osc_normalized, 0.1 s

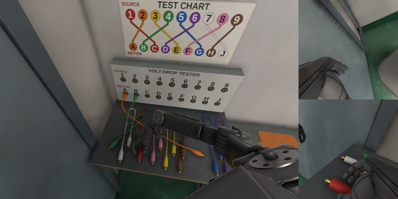R 407 -120 885, -41 20 -89, 44 90 0, 29, tips 12 18 104, 20 60 106, 5 60 105, -8 34 56, -18 33 50. L 123 222 793, -34 7 -94, -94 4 34, 81, tips 13 10 103, 18 -89 104, 3 -90 105, -11 -90 102, -24 -88 86. Base. Head -26 47. Camera 123 -35 1573, 61 -30 -73, -43 -90 0

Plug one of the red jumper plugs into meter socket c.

[0.000, 0.000, 0.000, 0.000, 0.000, 0.000, 0.27, 0.000, 0.000, 0.000, 0.000, 0.000, 0.000, 0.000, 0.000, 0.000, 0.000, 0.000, 0.000, 0.000, 0.000, 0.000, 0.000, 0.000, 0.000, 0.000, 0.000, 0.000, -1.00, 0.000, 0.000, 0.000, 0.000, 0.000, 0.000, 0.000, 0.000, 0.000, 0.000, 0.000, 0.000, 0.000, 0.000, 0.000, 0.000, 0.000, 0.000, 0.000, 0.000]
